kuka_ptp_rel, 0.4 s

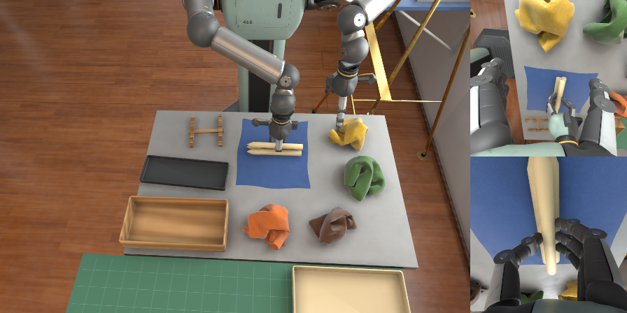R joints 108 -5 -114 76 -69 24 -8, 543 66 828, -1 0 -100, -100 2 1, 16, tips 0 -17 144, 23 17 146, 0 17 147, -23 17 146. L joints 144 39 -133 114 -70 33 -25, 483 253 975, 1 0 -100, 100 0 1, 126, tips 0 76 145, 23 -74 147, 0 -74 147, -23 -74 147. Torso joints 608. Base. Camera 1269 -16 1870, -54 -6 -84, -5 100 -4

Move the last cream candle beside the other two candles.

R: PTP_REL {A1 -0.12, A2 0.13, A3 -0.08, A4 0.06, A5 0.08, A6 -0.13, A7 -0.06}
R: GRIP(1.7)
